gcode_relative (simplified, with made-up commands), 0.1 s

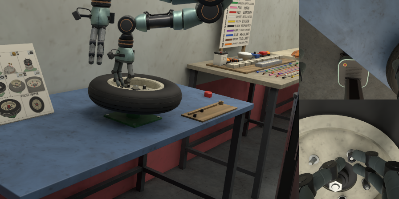R 571 -256 150, 0 0 -100, 72 -70 0, 10, tips 0 -14 146, 12 13 146, -12 13 146. L 638 90 314, 0 0 -100, 0 -100 0, 126, tips 0 75 145, 12 -74 147, -12 -74 147. Base. Camera 506 1303 528, -3 -96 -27, -100 1 9

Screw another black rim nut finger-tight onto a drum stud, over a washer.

T1 G91 G1 X0.7 Y-1.1 Z-0.4 A0.5 B0.0 C12.3 S9.8
